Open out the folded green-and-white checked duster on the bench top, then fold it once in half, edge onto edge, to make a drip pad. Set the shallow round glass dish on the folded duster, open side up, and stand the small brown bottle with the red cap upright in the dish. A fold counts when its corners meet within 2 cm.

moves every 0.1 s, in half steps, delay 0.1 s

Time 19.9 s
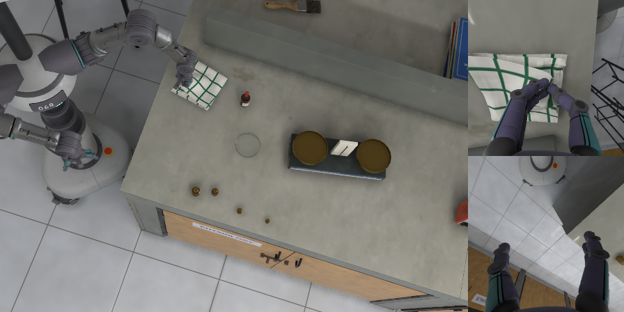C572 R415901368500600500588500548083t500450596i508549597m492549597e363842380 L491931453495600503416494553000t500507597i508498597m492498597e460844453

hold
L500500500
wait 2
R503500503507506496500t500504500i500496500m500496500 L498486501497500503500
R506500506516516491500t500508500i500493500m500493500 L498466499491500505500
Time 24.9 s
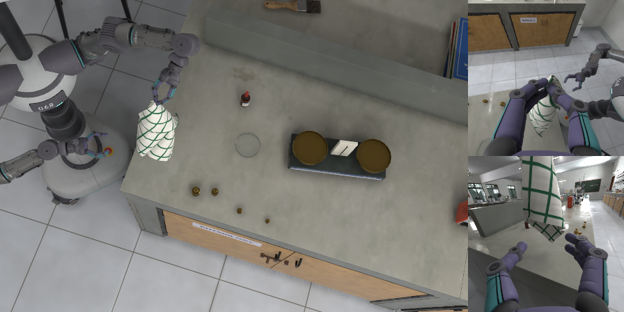C572 R432905385599501515515500401044t500472596i508527597m492527597e339911357 L476840395458559431414500552000t500506596i508497597m492498597e445835440

hold
hold
hold
hold
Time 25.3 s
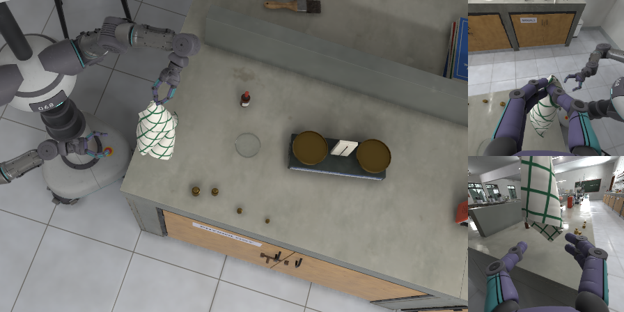C572 R432905385599501515515500401044t500472596i508527597m492527597e339911357 L476840395458559431414500552000t500506596i508497597m492498597e445835440

hold
hold
hold
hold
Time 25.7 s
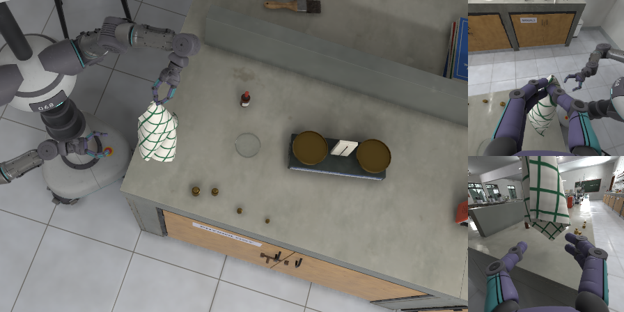C572 R432905385599501515515500401044t500472596i508527597m492527597e339911357 L476840395458559431414500552000t500506596i508497597m492498597e445835440

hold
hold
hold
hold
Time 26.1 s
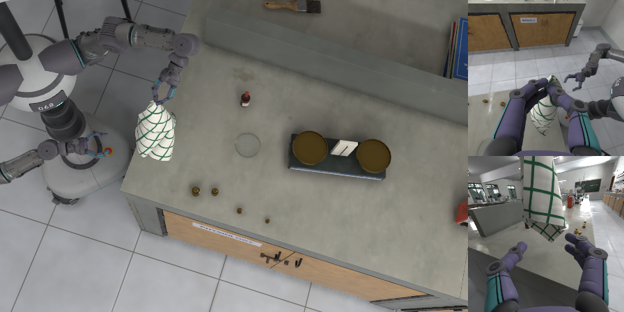C572 R432905385599501515515500401044t500472596i508527597m492527597e339911357 L476840395458559431414500552000t500506596i508497597m492498597e445835440

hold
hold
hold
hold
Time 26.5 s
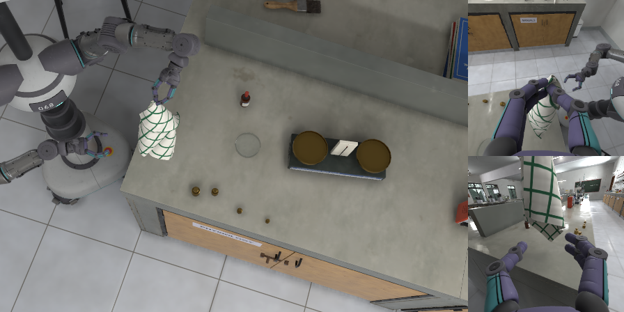C572 R432905385599501515515500401044t500472596i508527597m492527597e339911357 L476840395458559431414500552000t500506596i508497597m492498597e445835440

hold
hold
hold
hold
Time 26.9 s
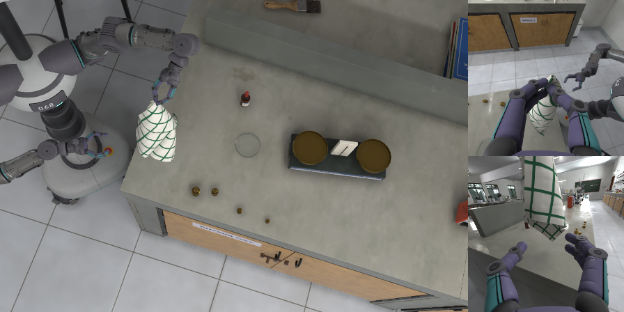C572 R432905385599501515515500401044t500472596i508527597m492527597e339911357 L476840395458559431414500552000t500506596i508497597m492498597e445835440

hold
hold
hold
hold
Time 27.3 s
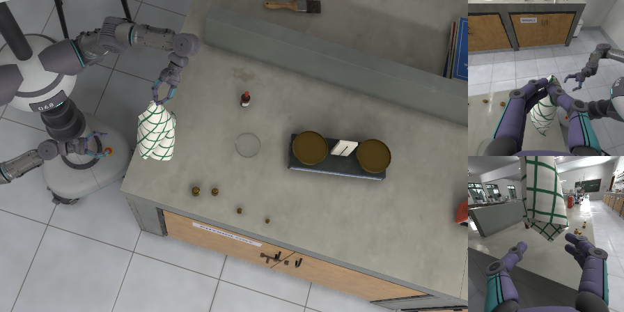C572 R432905385599501515515500401044t500472596i508527597m492527597e339911357 L476840395458559431414500552000t500506596i508497597m492498597e445835440

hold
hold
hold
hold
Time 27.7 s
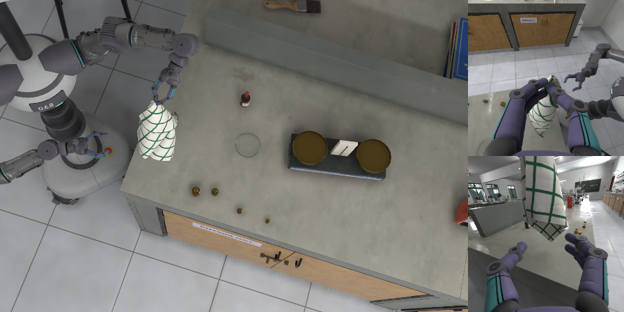C572 R432905385599501515515500401044t500472596i508527597m492527597e339911357 L476840395458559431414500552000t500506596i508497597m492498597e445835440

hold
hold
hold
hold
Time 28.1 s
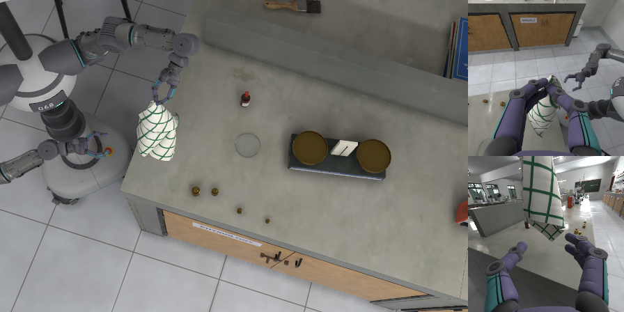C572 R432905385599501515515500401044t500472596i508527597m492527597e339911357 L476840395458559431414500552000t500506596i508497597m492498597e445835440

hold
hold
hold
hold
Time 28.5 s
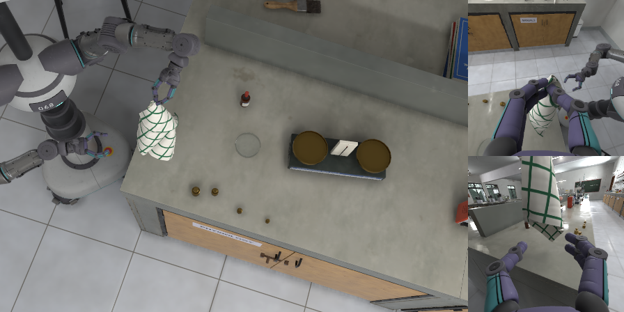C572 R432905385599501515515500401044t500472596i508527597m492527597e339911357 L476840395458559431414500552000t500506596i508497597m492498597e445835440

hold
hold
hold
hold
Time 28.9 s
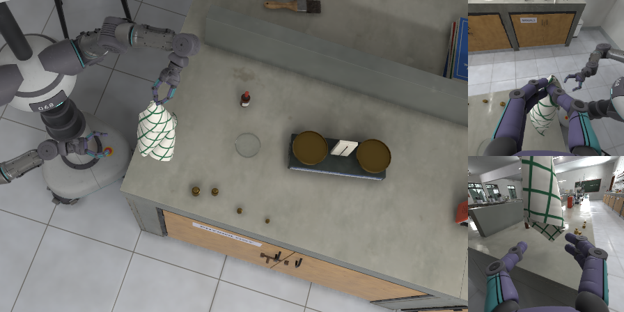C572 R432905385599501515515500401044t500472596i508527597m492527597e339911357 L476840395458559431414500552000t500506596i508497597m492498597e445835440

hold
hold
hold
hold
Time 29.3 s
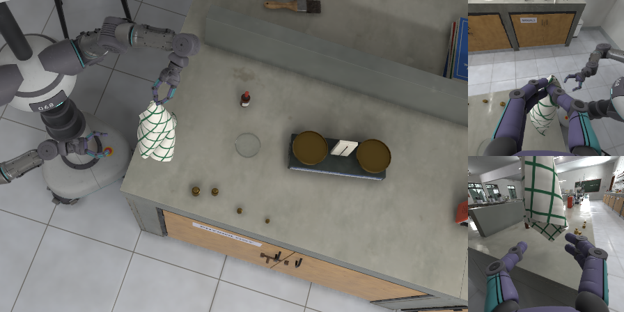C572 R432905385599501515515500401044t500472596i508527597m492527597e339911357 L476840395458559431414500552000t500506596i508497597m492498597e445835440

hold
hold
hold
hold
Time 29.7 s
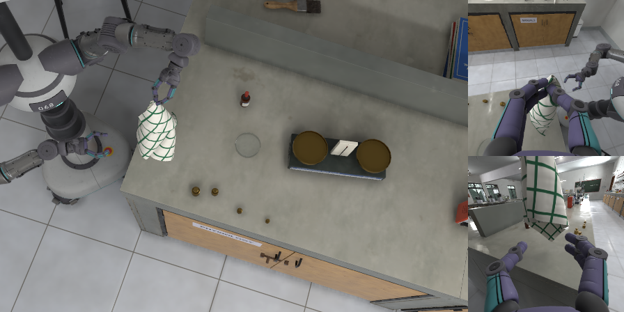C572 R432905385599501515515500401044t500472596i508527597m492527597e339911357 L476840395458559431414500552000t500506596i508497597m492498597e445835440

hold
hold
R507500523500506500500
R514502546500512500500
R518502559502514499500
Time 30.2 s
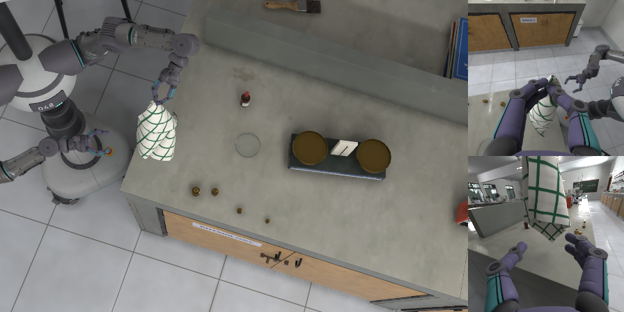C572 R433905388599501512512500401044t500472596i508527597m492527597e340912358 L476840395458559431414500552000t500506596i508497597m492498597e445835440

R517500562500514500500
R514500552500512500500
R510500541500508500500
R505500522500504500500
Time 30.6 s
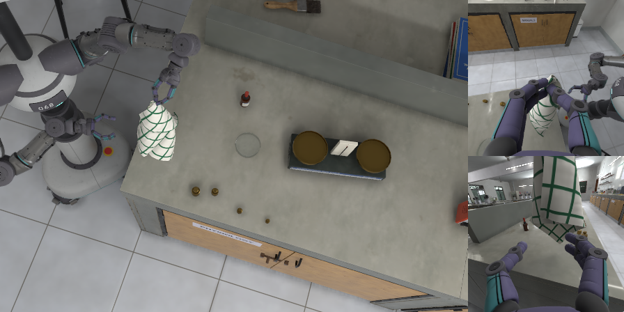C572 R437905401600500502502500400044t500472596i508527597m492527597e353921366 L476840395458559431414500552000t500506596i508497597m492498597e445835440

hold
R500500500
hold
R501500502498502499500t500502500i500498500m500498500
R504500501487506498500t500505500i500495500m500495500e507508510
